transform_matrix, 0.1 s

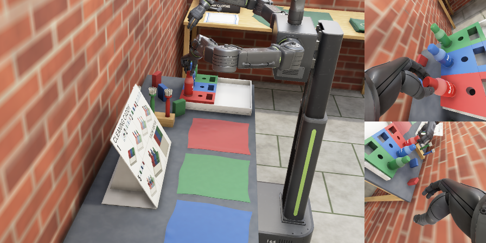R 545 -365 272, 40 -13 -91, 32 95 0, 50, tips 12 8 104, 20 71 106, 6 71 105, -8 34 55, -18 32 50. L 504 31 171, 8 5 -100, -59 80 -1, 20, tips 14 -22 104, 19 -55 105, 5 -54 105, -8 -37 47, -18 -35 43. Base. Camera 292 1920 996, 11 -86 -50, -99 -15 4
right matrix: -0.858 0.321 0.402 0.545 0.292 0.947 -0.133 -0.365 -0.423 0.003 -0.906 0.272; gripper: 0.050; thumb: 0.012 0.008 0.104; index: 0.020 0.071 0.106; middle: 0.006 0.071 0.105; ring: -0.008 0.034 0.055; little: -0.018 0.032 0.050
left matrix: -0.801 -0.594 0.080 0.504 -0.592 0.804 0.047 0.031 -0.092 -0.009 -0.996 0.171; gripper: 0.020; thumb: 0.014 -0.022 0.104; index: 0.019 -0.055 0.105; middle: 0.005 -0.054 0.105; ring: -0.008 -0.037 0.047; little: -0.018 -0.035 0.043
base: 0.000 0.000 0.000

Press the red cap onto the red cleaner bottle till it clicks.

right matrix: -0.857 0.321 0.402 0.545 0.292 0.947 -0.133 -0.365 -0.424 0.003 -0.906 0.272; thumb: 0.012 0.007 0.104; middle: 0.006 0.071 0.106; little: -0.017 0.032 0.050
left matrix: -0.801 -0.594 0.080 0.504 -0.592 0.805 0.048 0.030 -0.092 -0.009 -0.996 0.170; gripper: 0.005; thumb: 0.014 -0.043 0.097; index: 0.017 -0.042 0.101; middle: 0.005 -0.046 0.102; ring: -0.008 -0.036 0.046
